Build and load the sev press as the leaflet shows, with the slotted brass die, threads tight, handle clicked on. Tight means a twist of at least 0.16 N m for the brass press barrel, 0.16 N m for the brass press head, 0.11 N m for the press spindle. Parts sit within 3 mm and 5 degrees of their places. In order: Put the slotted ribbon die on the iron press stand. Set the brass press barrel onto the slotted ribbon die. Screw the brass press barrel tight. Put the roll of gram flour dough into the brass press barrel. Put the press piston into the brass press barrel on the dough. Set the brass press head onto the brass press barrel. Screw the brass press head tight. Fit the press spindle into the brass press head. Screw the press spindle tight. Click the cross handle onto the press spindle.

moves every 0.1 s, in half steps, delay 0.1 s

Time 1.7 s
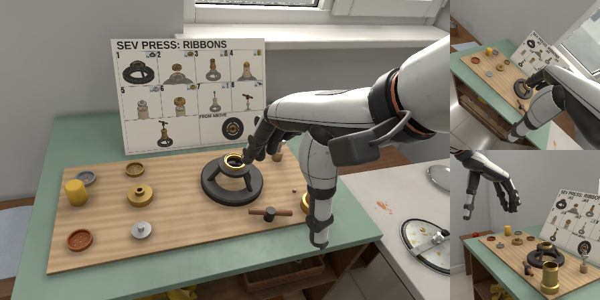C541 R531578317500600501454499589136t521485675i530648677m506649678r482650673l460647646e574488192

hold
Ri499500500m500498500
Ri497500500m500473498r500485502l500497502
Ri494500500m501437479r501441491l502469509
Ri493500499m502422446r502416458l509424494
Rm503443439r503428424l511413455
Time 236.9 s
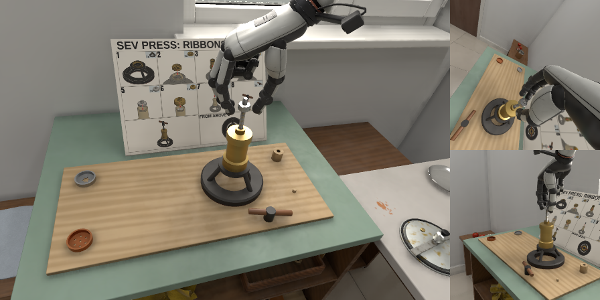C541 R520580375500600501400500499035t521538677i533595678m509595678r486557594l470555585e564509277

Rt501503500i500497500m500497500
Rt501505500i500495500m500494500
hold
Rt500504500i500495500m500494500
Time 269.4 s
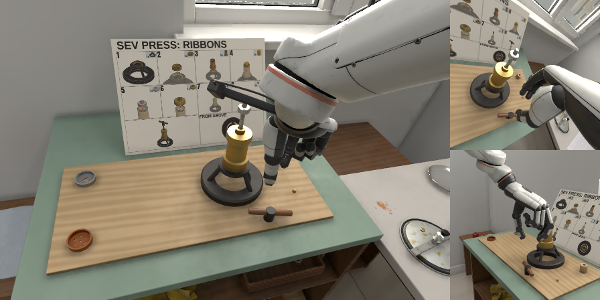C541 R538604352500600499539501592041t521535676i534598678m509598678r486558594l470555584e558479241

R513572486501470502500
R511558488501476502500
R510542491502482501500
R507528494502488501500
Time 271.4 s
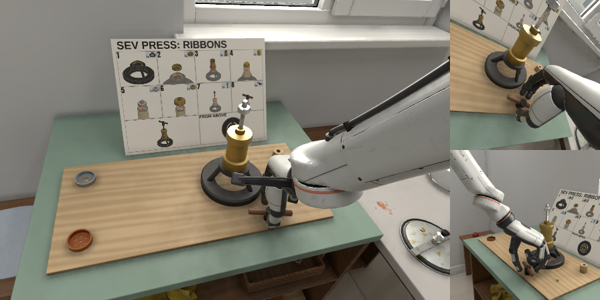C541 R541631349500600499511500599041t521535676i534598678m509598678r486558594l470555584e558486254

hold
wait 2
Rt500504500i500496500m500495500
hold
Rt500504500i500496500m500495500
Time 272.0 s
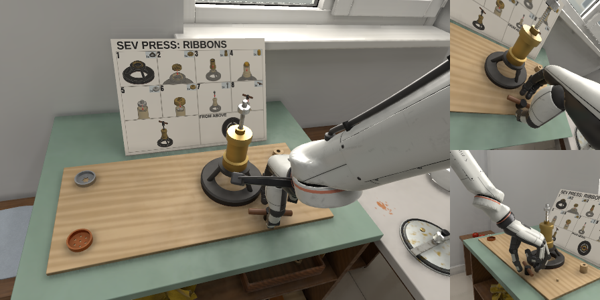C541 R541631349500600500511500599040t521536676i534597678m509597678r486558594l470555584e558486254

Rt500503500i500495500m500495500
Rt500503500m500495500
Rt500503500i500495500m500495500
Rt500504500i500495500m500495500
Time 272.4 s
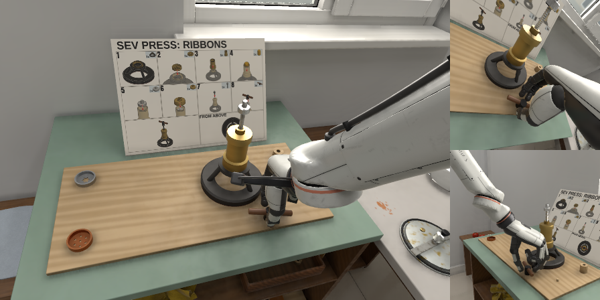C541 R541631349500600500511500599028t521540676i534591678m509590678r486558594l470555584e558486254

Ri500495500m500495500
Rt500504500i500495500m500495500
Rt500504500i500495500m500495500
Rt500499500i500495500m500499500
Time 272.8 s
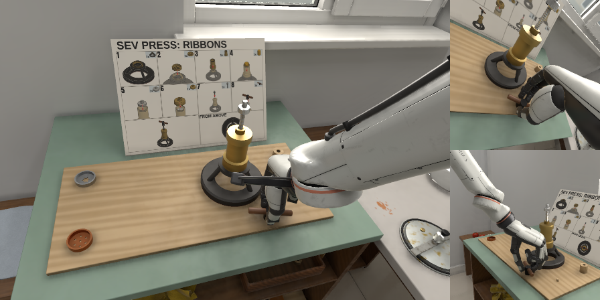C541 R541631349500600500511500599019t521544676i534585678m509584678r486558594l470555584e558486254

R501498498i500495500
Rt500507498i499498499m500496498
Rt502519495i498495497m500491496r500500496l500501497
Rt502521494i498494497m500491496l501500496
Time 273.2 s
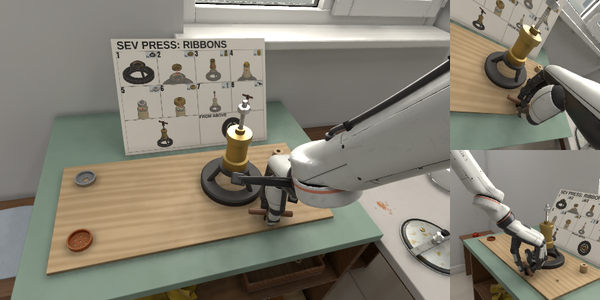C541 R541631349500600500511500599017t521543677i534580678m509583678r486558594l470555584e558486254

Rt502521494i499491497m499490496r500500496l501501496
Rt501521494m499488495r500500496l501501496
Ri498490497r500500496
R501494498r500501496l500501497
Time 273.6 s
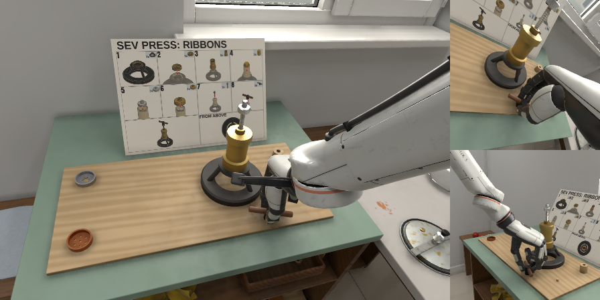C541 R541631349500600500511500599014t522547676i534581678m509582678r486557589l470557580e558486254

R501490498r500501496l500501497
R500484500
R498478501r500501496l500501497
R497466503
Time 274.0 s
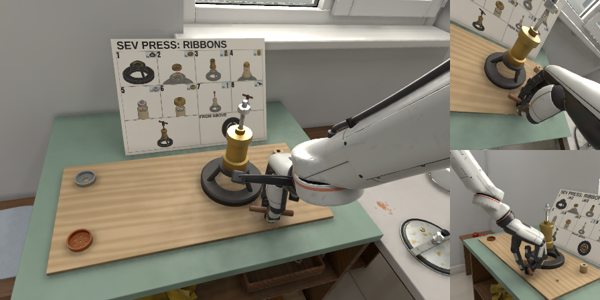C541 R541630349500600500511500599014t522547676i533581678m509582678r486558585l469558576e558485253

R495452506r500501497l500501497
R493438510t502523492i498490496m499487494r499502498
R491428511t502525492i498489496m499486494
R489424512t502528490i498487495m499485493r499502499
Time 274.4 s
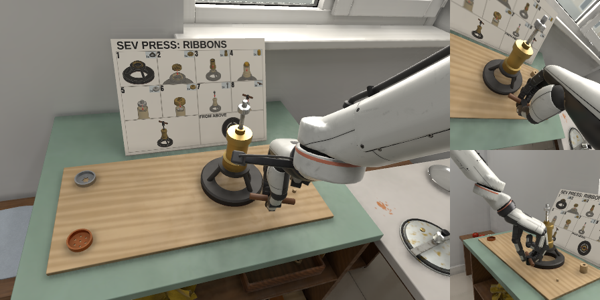C541 R540619350500600500511500599013t522547676i533581678m509582678r486559581l469559573e559481247

R486416515t502529489m499484492r500501499
R485408519500496500500
R485408519500490500500i497487495
R486414517498484501500
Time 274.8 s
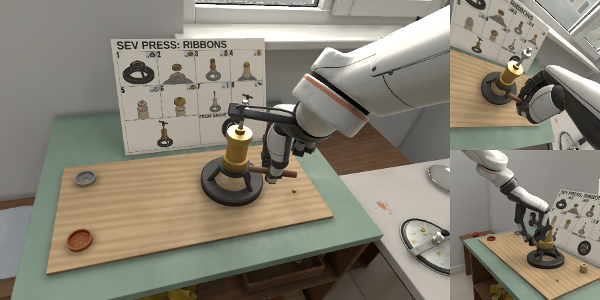C541 R537601354500600501510499599013t522547676i534581678m508582678r486561580l469559572e561477240

R487424514498476501500
R489430514498470501500
R491436513498468501500
R491440513501466502500
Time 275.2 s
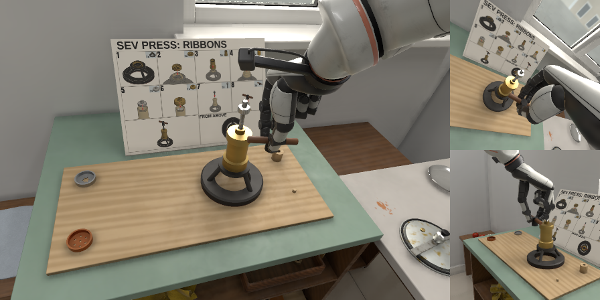C541 R534586357501600500497500600013t522547676i533581678m508582678r486561580l469559572e563475235

R492446515501464502500
R489446518499464502500
R483456522499464502500
R477468528501462502500
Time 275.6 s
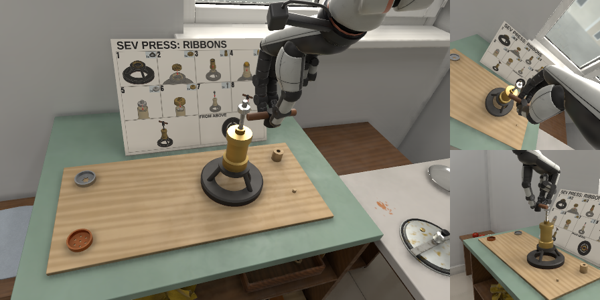C541 R531572361501600500468500595013t522547676i533581678m508582678r486561580l469559572e565475236

R473482535501464502500
R471490542499464502500
R474498539499470502500
R476500532501476502500
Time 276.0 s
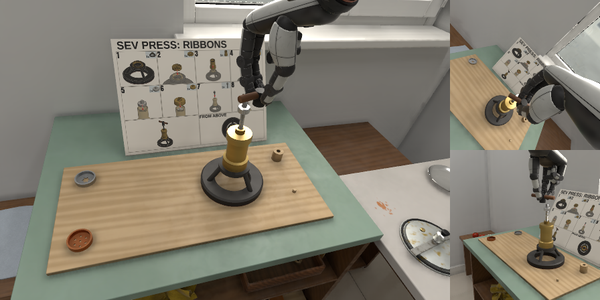C541 R526567367501600500446500584013t522547676i533581678m508582678r486561580l469559572e564480245

R483502522501482502500
R489502514501488502500
R496500507
hold
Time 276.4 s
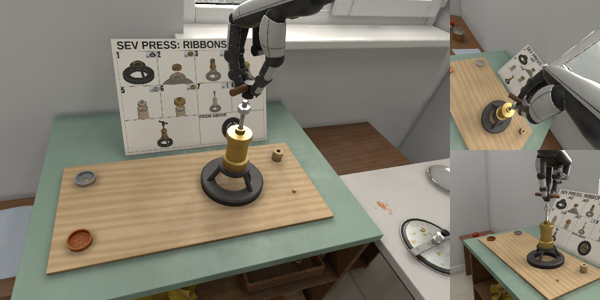C541 R521567374500600500431500573013t522547676i533581678m508582678r486561580l469559572e563485254

hold
hold
hold
Rt501528490
hold
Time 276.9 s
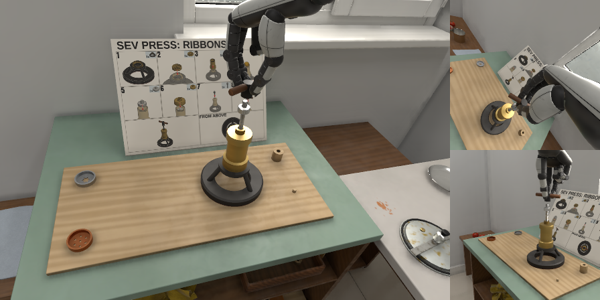C541 R520567375500600500431500573013t522547676i533581678m508582678r486561580l469559572e563485254

hold
R499502498500496500500
R499508498500494500500
R501516498500494500500
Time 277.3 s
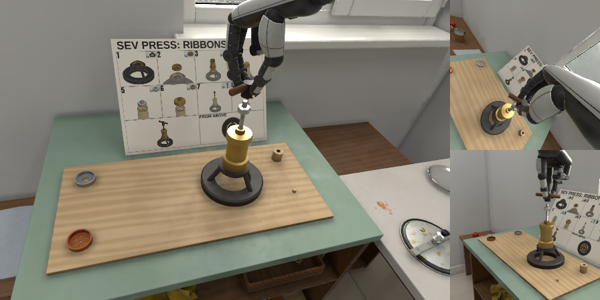C541 R520567375500600500430500572013t521547676i533581678m508582678r486561580l469559572e563485254

R501520498
R501522498
R501518498
R501514498
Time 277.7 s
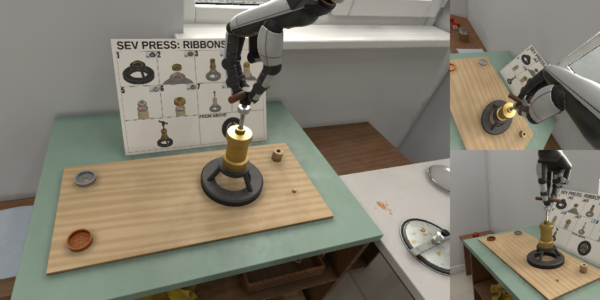C541 R520572375500600500429500570013t521547676i533581678m508582678r486561580l469559572e563486256

R501510498
R502506499
R502506499
hold
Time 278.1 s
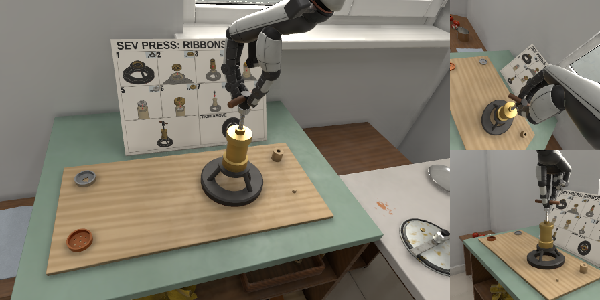C541 R520573375500600500429500570013t521547676i533581678m508582678r486561580l469559572e563486256

hold
hold
R502498499
R502492499
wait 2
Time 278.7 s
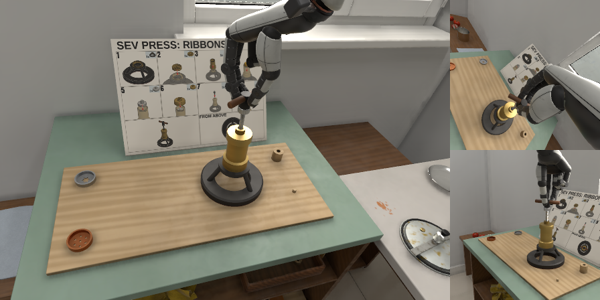C541 R520573375500600500429500570013t521547676i533581678m508582678r486561580l469559572e563487256

hold
Rt500515496i499493498m500492497
Rt500499500i500499500m500499500
Ri500501500m500501500
Rt500499500i500502500m500502500
Rt500499499i500502499m500502499
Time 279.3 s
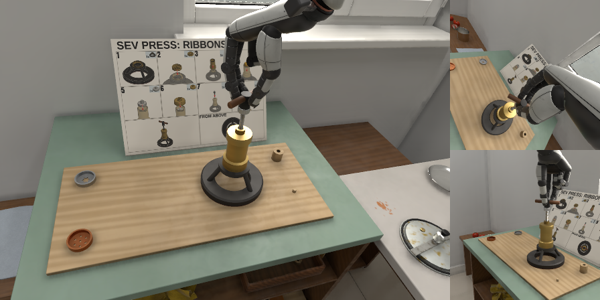C541 R520573375500600500429500570017t522544677i534582678m508583678r486561580l469559572e563486256

Rt500498499i500502499m500502499
Rt500492500i500511500m500510500r500497504l501498504
Rt500489500i499516500m500513500r500495505l500498505
Rt500492501i500512501r500498509l501497509
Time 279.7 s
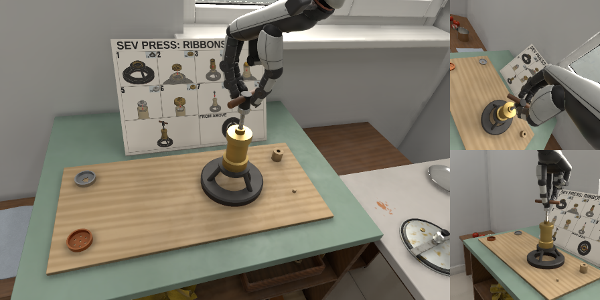C541 R520573375500600500429500570028t522540676i534589678m508590678r486559582l469558574e563486256

Rt500497500m501506500r500499505
Rr500500504l501500504
Rt500501500r500500503l501500503
R501494498r500500503
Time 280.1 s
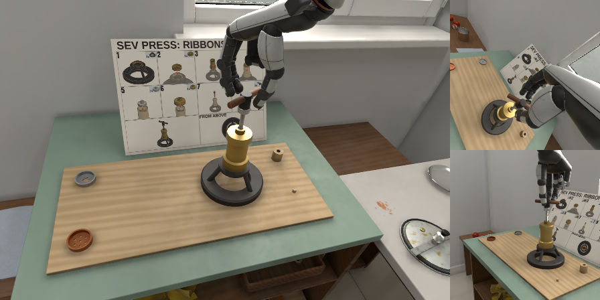C541 R520573375500600500429500570042t521534676i534598678m509598678r486557589l469556581e563486256

R501488498r500500503l500500502
R501476498r500500503l500500502
R501466496
R503458489
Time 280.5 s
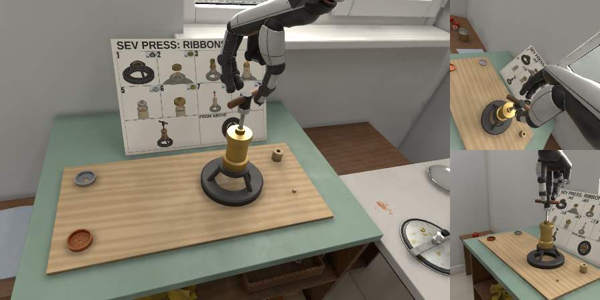C541 R520569375500600500429500570042t521535677i534598678m509598678r486557593l469556584e563486255

R508456477
R513458465
R515462452
R516470447
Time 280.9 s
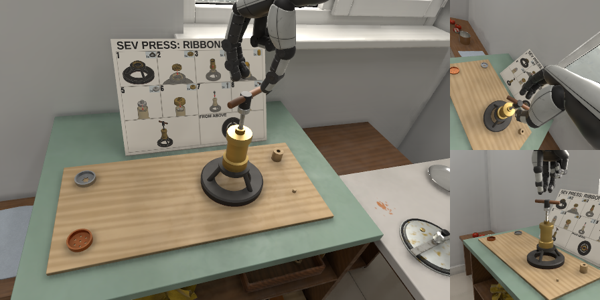C541 R522561369500600500429500570042t521535677i534598678m509598678r486557594l470556585e564482250

R516474449
R513480459
R511488472
R506494484
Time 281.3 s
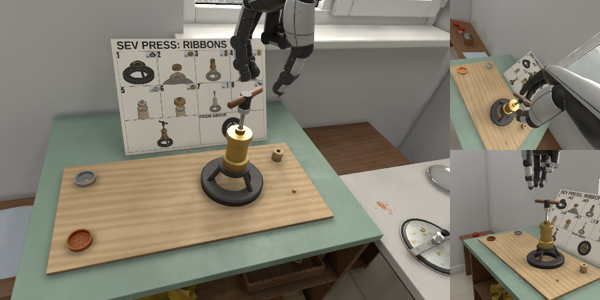C541 R525556360500600501429499570042t521535677i534598678m509598678r486557594l470556585e566477239

hold
hold
hold
hold
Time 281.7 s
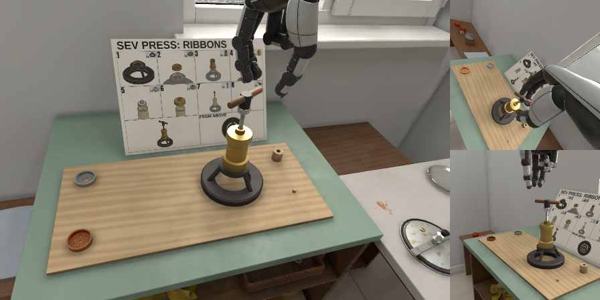C541 R525556358500600500429500570042t521535677i534598678m509598678r486557594l470556585e566476238

hold
hold
hold
hold
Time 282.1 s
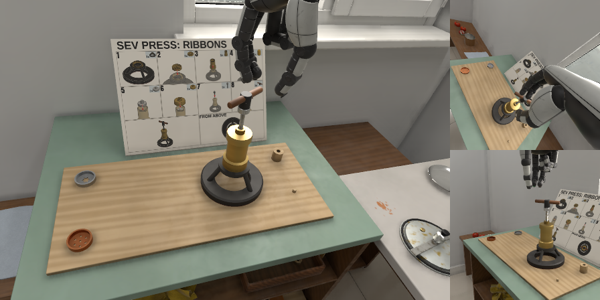C541 R525556358500600500429500570042t521535677i534598678m509598678r486557594l470556585e566476238

hold
hold
hold
hold
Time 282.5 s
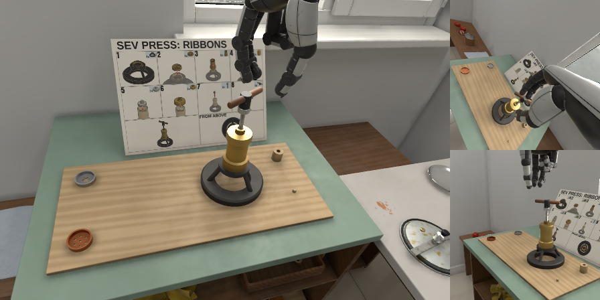C541 R525556358500600500429500570042t521535677i534598678m509598678r486557594l470556585e566476238

done
